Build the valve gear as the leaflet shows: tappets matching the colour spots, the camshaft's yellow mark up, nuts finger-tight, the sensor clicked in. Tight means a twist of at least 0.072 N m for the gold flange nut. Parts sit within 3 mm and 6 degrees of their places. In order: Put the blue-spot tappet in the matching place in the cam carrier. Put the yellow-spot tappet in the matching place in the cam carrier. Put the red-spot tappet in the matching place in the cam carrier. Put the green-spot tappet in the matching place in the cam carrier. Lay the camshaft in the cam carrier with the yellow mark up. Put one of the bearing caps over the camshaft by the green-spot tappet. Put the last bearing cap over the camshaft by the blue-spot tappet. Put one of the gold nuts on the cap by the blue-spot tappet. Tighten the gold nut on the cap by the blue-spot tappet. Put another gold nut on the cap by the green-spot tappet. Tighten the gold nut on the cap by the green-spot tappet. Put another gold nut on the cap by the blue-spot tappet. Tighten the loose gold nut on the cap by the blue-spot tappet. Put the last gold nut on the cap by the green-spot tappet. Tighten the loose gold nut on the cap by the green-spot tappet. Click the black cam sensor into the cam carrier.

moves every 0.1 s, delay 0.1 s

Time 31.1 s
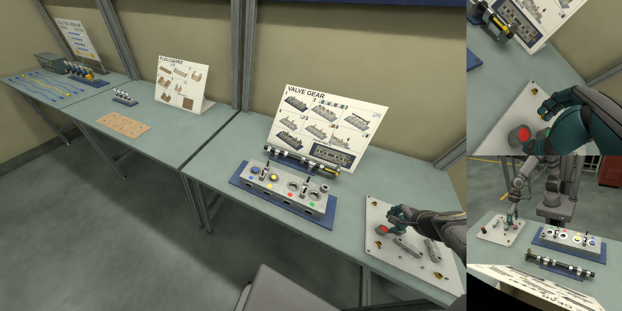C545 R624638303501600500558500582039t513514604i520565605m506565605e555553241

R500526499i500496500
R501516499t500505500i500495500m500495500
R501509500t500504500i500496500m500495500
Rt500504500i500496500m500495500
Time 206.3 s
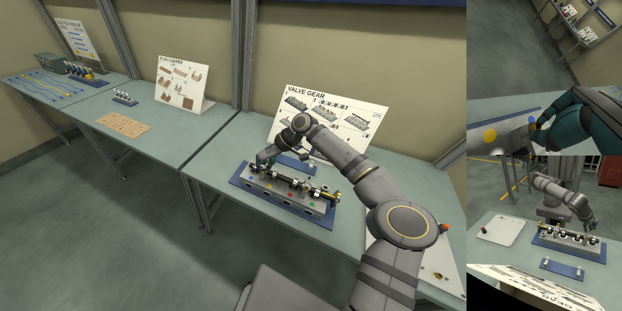C545 R528627351500600500400500496002t512529604i513551605m506537557e581589283

hold
hold
R501499499500523500500
R501499499500546500500e518471464
R501499499500565500500
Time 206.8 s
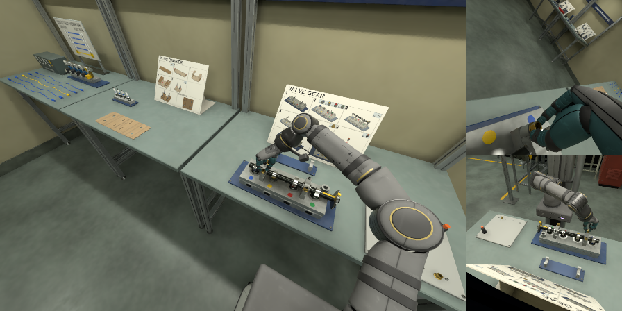C545 R528627351500600500400500506003t512529604i513551605m506537555e581588281

R501499499500572500500t502508498i501492497m500500499
R500500499500574500500t502509498i501490497m500501498
R500501499500575500500t503511497i502490497
R501502499501574500500t503513496i502489496
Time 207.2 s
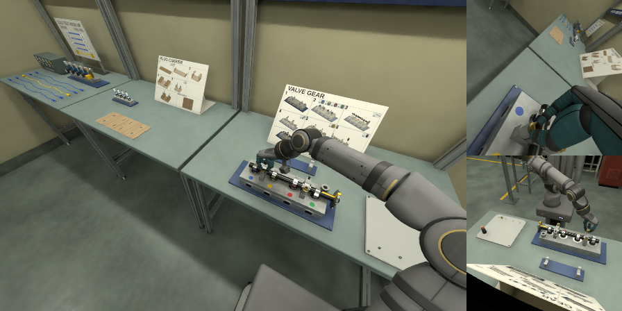C545 R527627351501600499433502574003t512528604i513550605m506538554e581571266

R501500499502573500500t503515495i502487495
R501498499502572500500m500500499
R502497500503572500500
R502497500503573500500
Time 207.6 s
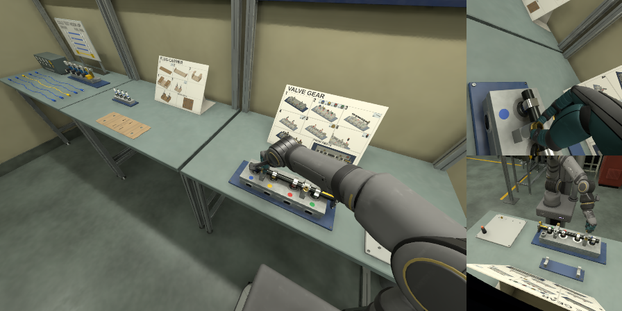C545 R528627351500600497506503600002t512530604i513550605m506538553e556556256

R502498501503574499500
R501498501502575498500
R501498501501575498500e480532556
R501498501500568498500
